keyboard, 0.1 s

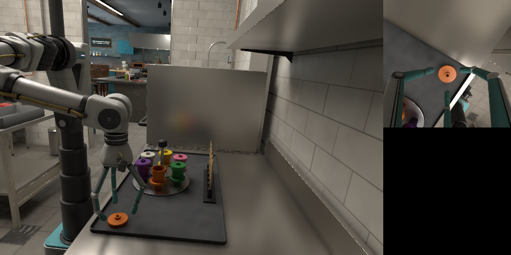R -186 413 573, 0 100 0, -100 0 6, 76, tips 0 -45 200, 39 22 199, -38 22 199. Base. Camera 462, 2 26 96, 100 -6 0

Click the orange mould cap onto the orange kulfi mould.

> f5 x2 thumb 0 2 0 index -2 -2 0 middle 1 -2 0
